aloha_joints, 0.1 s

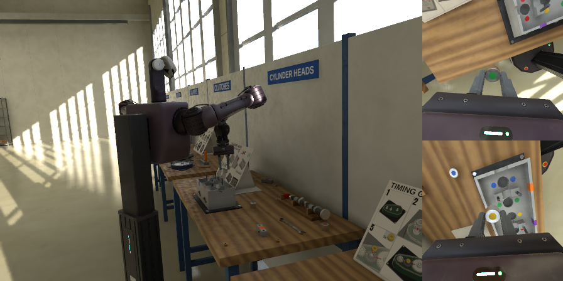R joints 110 27 -112 117 -71 10 131, 394 -80 206, 0 0 -100, -74 68 0, 30. L joints 128 70 -121 124 -80 13 86, 405 280 263, 7 -10 -99, -83 -55 -1, 31. Torso joints 809. Base. Camera -800 -1182 579, 70 70 -13, 70 -71 -6
[2.229, 1.228, -2.113, 2.164, -1.400, 0.221, 1.497, 0.28, 1.925, 0.478, -1.954, 2.044, -1.243, 0.178, 2.280, 0.28, 0.809, 0.000, 0.000, 0.000]

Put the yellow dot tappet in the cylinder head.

[2.230, 1.230, -2.113, 2.164, -1.401, 0.222, 1.496, 0.20, 1.887, 0.344, -1.932, 1.964, -1.232, 0.176, 2.245, 0.20, 0.809, 0.000, 0.000, 0.000]
